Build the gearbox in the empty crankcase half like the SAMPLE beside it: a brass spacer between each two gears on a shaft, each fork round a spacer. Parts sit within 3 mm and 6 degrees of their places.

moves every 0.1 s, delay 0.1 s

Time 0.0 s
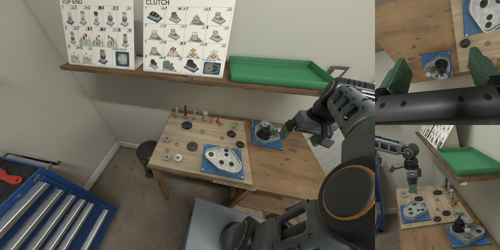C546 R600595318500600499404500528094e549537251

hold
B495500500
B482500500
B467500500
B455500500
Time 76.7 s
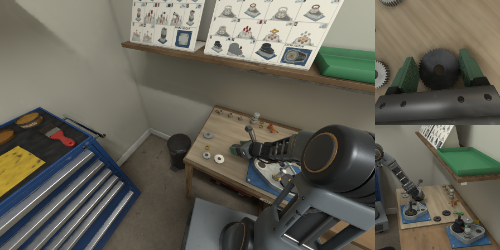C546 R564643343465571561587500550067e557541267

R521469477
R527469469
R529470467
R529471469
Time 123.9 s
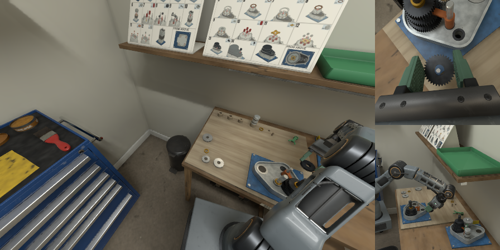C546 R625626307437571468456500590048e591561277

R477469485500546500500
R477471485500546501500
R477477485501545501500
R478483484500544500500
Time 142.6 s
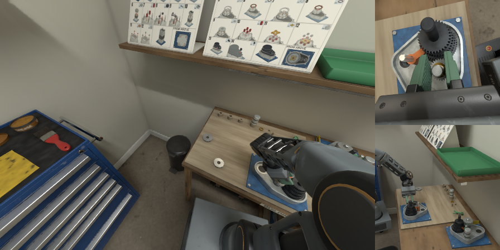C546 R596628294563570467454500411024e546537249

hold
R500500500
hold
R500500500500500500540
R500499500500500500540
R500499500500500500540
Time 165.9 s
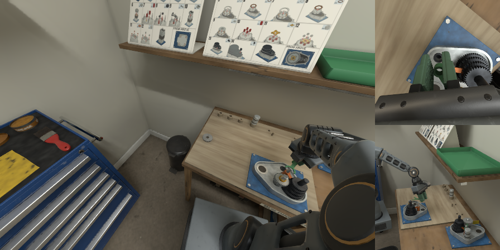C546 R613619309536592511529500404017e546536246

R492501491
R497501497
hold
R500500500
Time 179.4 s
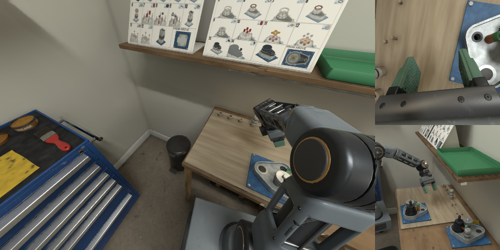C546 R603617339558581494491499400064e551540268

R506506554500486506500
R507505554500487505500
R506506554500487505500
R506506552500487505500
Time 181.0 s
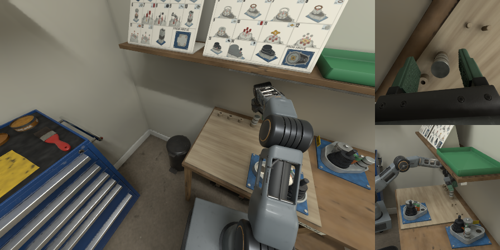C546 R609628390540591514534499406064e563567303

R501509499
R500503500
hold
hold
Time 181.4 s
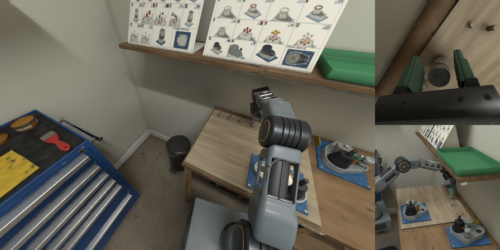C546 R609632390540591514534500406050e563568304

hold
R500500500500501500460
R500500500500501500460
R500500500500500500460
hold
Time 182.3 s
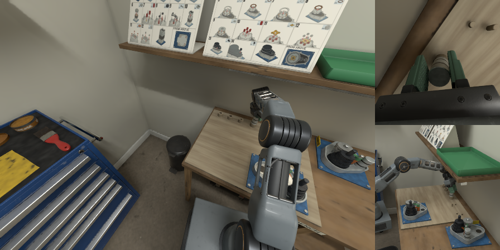C546 R609632390540591514533500406033e563568304

R500493500
R500480500
R500472490
R501476473
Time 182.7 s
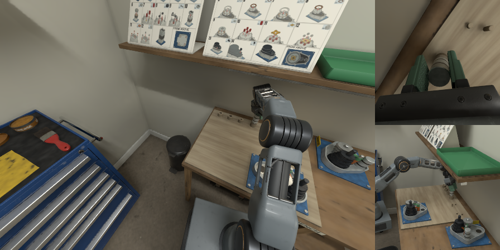C546 R609627389540591514533499406033e563567303

R503484459
R504492451500499500500
R504496448
R503496447
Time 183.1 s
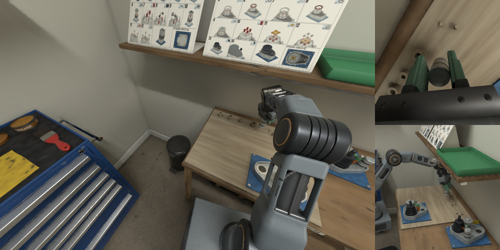C546 R610621370540590515534500406033e561553289

R503496448
R504496448
R504496448
R504496447
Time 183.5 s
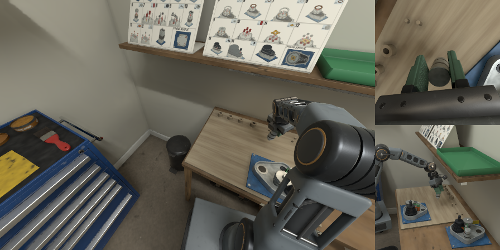C546 R612620347540590515534500406033e557543272

R503496448500499500500
R503496449
R504499452
R504504457
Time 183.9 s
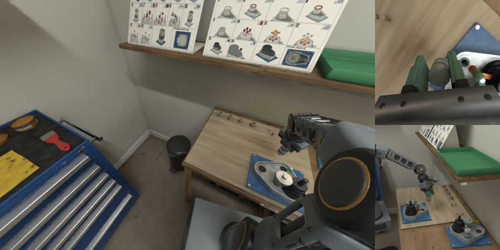C546 R613618324540590516535501406033e551537254

R503509469
R501511483
R500509493
hold
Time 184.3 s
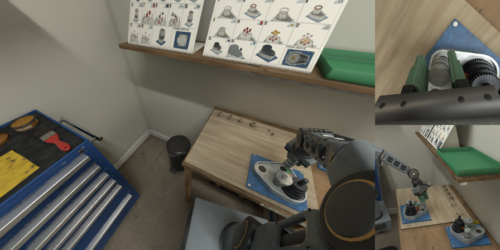C546 R614623313540590515535500406033e546537247

R501500500
hold
hold
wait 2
R499502500
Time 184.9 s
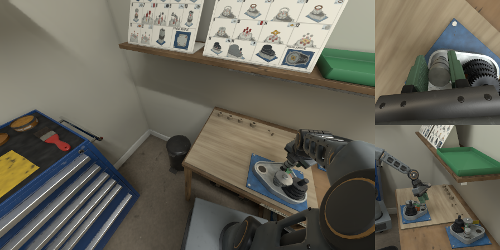C546 R614623312540590515535500406033e547537247

R499504500
R499505499
R499505499
R500505500
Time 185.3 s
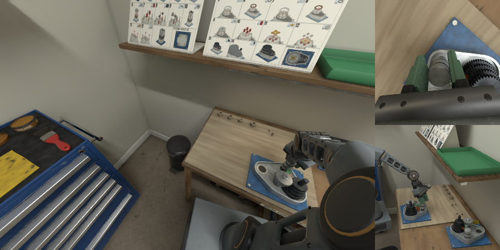C546 R613625312540590515535500406033e547537248

R500505500
R500505500
R500505500
R500505500
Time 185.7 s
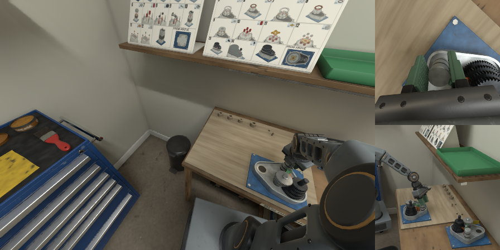C546 R614628312540590515535500406033e548537249

R500504500
R500503500
hold
hold
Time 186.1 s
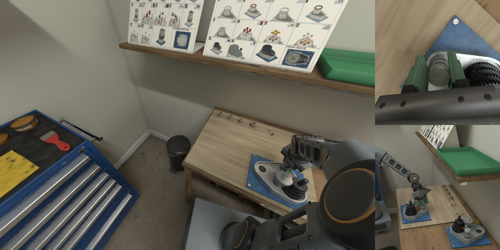C546 R614630312540590515535500406033e549537250

hold
R500500500500500500517
R500499500
hold
R500497500
R499489499
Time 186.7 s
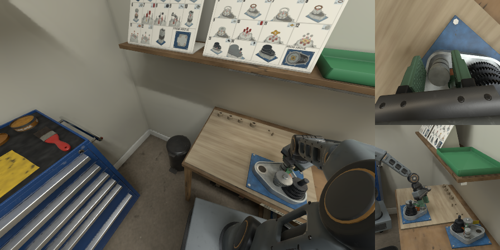C546 R614629312540590515535500406049e549537250

R496480498
R488472495
R480466492
R475463490501500497500
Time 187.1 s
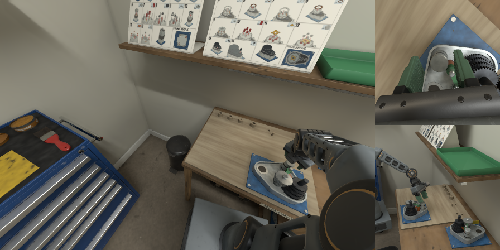C546 R610619311540590515535500406050e544536244

R474464490502500494500
R475467490503500490500
R478471491505500488500
R482475493505500488500
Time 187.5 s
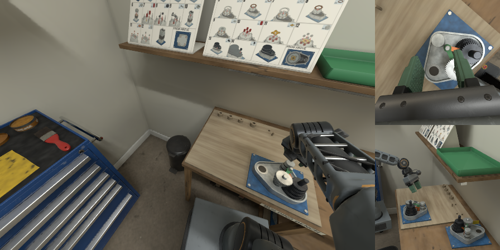C546 R599604307551584519535500406050e535539228

R487482495504500490500
R492489497502500494500
R496494498501500496500
R499498500
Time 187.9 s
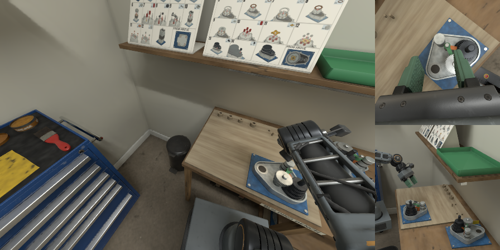C546 R594596305561576523535500406050e533543215

hold
R500500500
hold
hold
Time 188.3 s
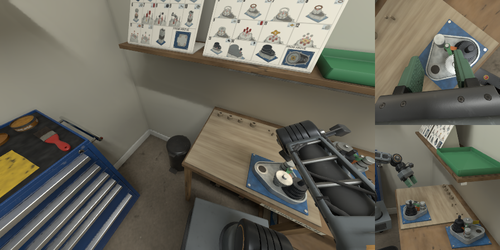C546 R593596305562575523535500406050e533543215

hold
hold
hold
hold
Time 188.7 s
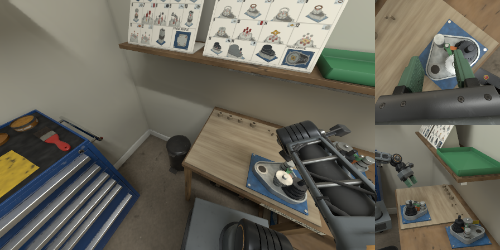C546 R593596305562575523535500406050e533543215

done
